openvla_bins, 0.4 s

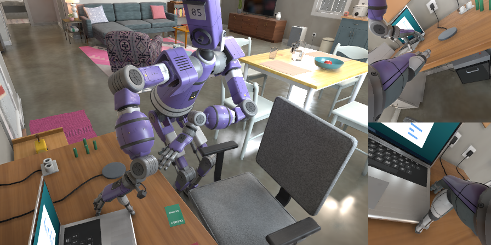R -240 313 826, -6 86 51, -100 -2 -9, 96, tips 18 -13 123, 23 106 124, 4 106 125, -13 107 121. L -49 176 1081, -16 89 42, 60 -25 76, 30, tips 55 -104 75, 27 -143 97, 4 -153 102, -18 -145 97. Camera 1472, 3 -85 -52

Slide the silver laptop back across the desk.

145 90 136 112 107 161 227 126 126 128 124 128 129 128 128 128 128 128 128 128 128 128 128 128 128 79 128 128 128 128 128 128 128 128 128 128 128 128
